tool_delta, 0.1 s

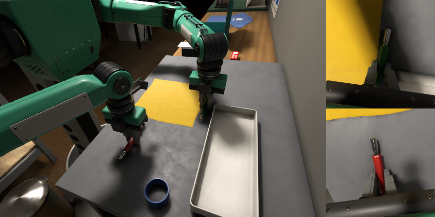R -134 402 341, 0 100 0, 92 0 -38, 16. L 111 401 473, -1 100 0, 93 1 -38, 16. Camera 417, -6 65 76, 100 10 0

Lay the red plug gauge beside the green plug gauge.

R500500482500500500484 L500500483500500500484
